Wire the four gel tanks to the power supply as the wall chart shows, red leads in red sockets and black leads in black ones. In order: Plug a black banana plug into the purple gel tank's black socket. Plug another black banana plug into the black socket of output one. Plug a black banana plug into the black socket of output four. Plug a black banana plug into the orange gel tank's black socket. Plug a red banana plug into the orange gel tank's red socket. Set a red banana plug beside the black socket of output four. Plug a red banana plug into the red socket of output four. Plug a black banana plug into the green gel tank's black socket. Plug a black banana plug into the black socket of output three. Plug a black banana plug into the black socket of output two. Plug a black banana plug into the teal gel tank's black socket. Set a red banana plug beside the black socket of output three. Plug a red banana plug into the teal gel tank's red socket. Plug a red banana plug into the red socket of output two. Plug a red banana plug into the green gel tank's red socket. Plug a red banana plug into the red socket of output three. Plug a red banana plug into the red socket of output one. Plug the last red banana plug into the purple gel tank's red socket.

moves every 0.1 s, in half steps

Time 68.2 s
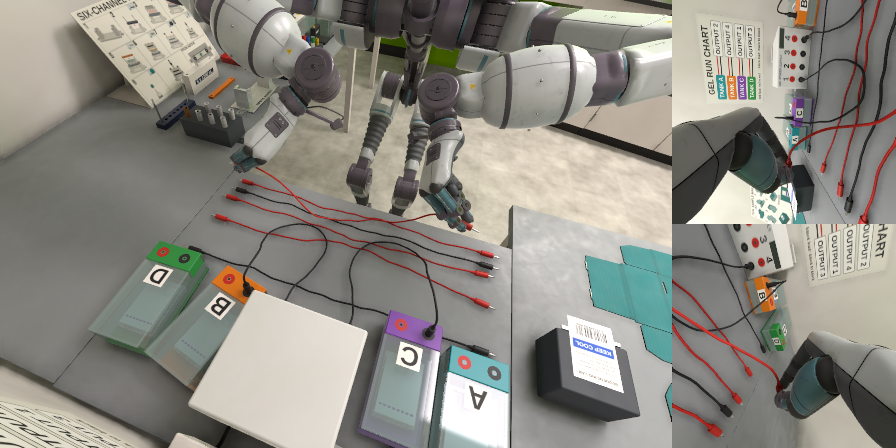C552 R454621387435573521466497406000t522544653i524571655m509556579e414556474 L571620349558560445562510578000t521455653i524428655m508444579e664554388

R491492472493500481500t501509498e488500521 L462492491497518505500t502491497
R491492472493500481500 L462494491497518505500t502489497i501509497
R493492472493500481500 L463494489497518505500t502492498i501506498
R493494472491500481500 L465494490499518506500t502490497i502508497e505500503
R492494474491498481500t501508498 L467496491499518506500t502488496i502510496e503498503
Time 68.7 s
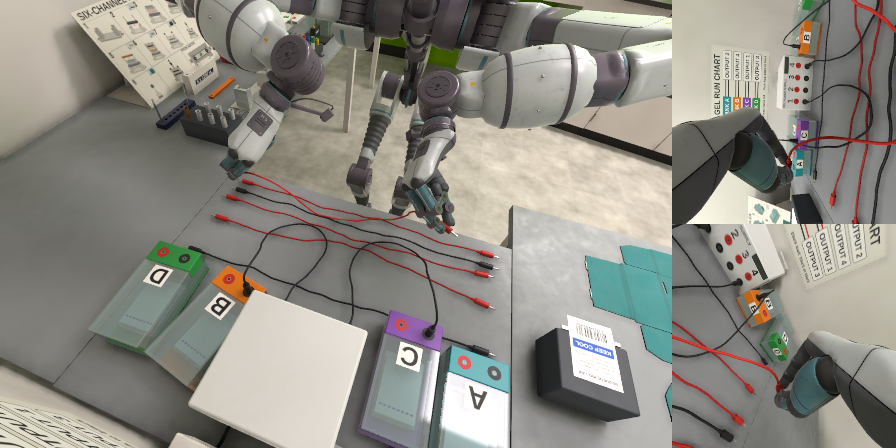C552 R452620380448583518465498406000t522544653i524571655m509556579e411558478 L561619347547561436573514567000t521455653i524428654m508444579e664554388

R492492474493498481500t502509497i502491497 L467496491497518505500t502487496i502512496e504502502
R492494474493500481500 L467496491497518505500t502485495i502514495e504502502
R491494472493500481500t501508498i501492498 L465496490497518505500t502487496i501512496
R490496473493500481500 L465496490499518506500t503486495i502514495
R490496473491500481500t501508498 L467496491499518506500t503488496i502512496
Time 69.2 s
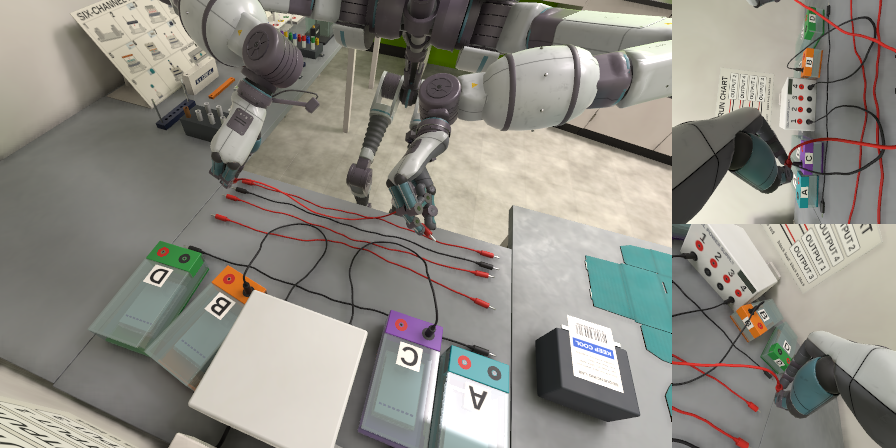C552 R451618371465593511465498406000t522544653i524571655m509556579e409561481 L550617343532562428583520553000t521454653i524428654m508444579e664555388

R492496474491500481500 L468498492497518505500t502486495i502514495
R492496474493498481500 L467498491497518505500t502488496i501512496
R491496476493498481500e494504513 L467498489499518506500t502486495i502514495
R491496476494500480500e495504511 L467498489499518506500t503484495i503516495
R492494474492500479500t502510497i502490497 L467498489497518505500t503483494i503516494
